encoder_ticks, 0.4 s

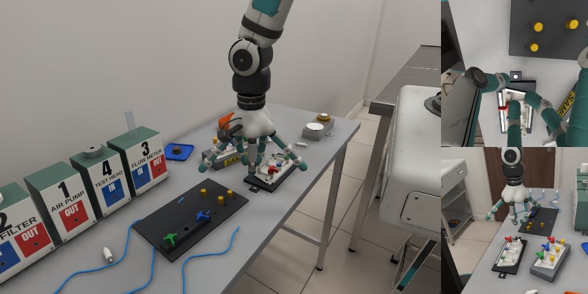R joints 1 24 134 -1 23 63, 427 -7 90, -1 -1 -100, 46 -89 0, 30, tips 0 -23 147, 113 -37 129, 13 18 147, -13 18 147, -113 -36 129. Torso joints 776. Camera 191 502 452, 47 -74 -49, -86 -51 -5
2059,2316,3573,2035,2307,2761,30,0,-23,147,113,-37,129,13,18,147,-13,18,147,-113,-36,129,776

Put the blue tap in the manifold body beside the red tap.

1995,2328,3547,2035,2320,2213,30,0,-23,146,113,-37,129,14,19,147,-13,18,147,-112,-36,130,776
